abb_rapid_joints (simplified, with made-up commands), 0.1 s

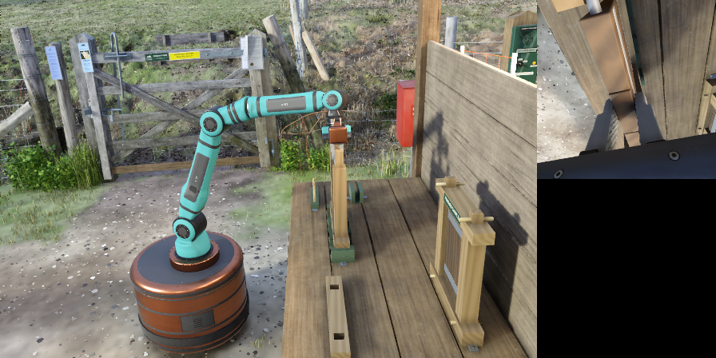R joints -9 18 67 -13 91 73, 844 78 369, 11 -21 -97, 90 44 0, 21. Base. Camera 1536 -1554 1011, -49 78 -38, 86 50 -8
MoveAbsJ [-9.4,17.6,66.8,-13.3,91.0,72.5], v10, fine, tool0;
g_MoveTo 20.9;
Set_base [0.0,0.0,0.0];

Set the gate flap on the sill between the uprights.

MoveAbsJ [-9.4,17.4,68.3,-13.3,89.8,72.8], v60, fine, tool0;
g_MoveTo 0.0;
